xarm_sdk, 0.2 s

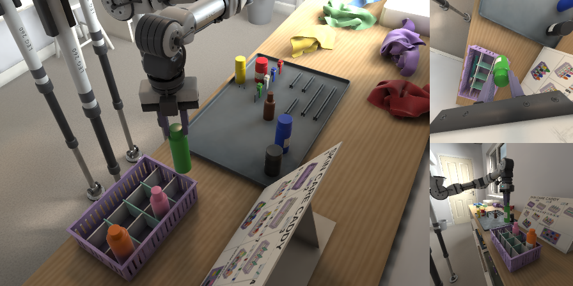R 647 -310 1016, 0 1 -100, 83 56 0, 29. Base. Camera 1037 -719 1554, -40 56 -73, 84 54 -5
arm.set_servo_cartesian([647.4, -309.6, 1015.5, 179.8, -0.5, 124.4])
arm.set_gripper_position(221)
base.move(0.0, 0.0, 0.0)

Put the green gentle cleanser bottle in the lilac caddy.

arm.set_servo_cartesian([651.6, -342.4, 1006.4, 179.7, -0.1, 123.2])
arm.set_gripper_position(0)
